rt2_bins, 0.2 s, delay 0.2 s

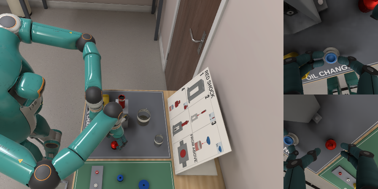R 493 -141 59, 0 0 -100, 75 -67 0, 51, tips 0 -35 145, 12 33 147, -12 33 147. L 409 -33 16, 0 1 -100, -39 -92 -1, 30, tips 0 24 129, 12 -23 130, -12 -23 131. Base. Camera 543 -592 972, 7 62 -78, 100 -2 7

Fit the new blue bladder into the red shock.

0 128 128 128 128 128 128 151 128 128 128 128 128 128 128 128 128 128 128 128 128 128 128 203 128 125 128 128 131 128 128 132 127 128 128 128
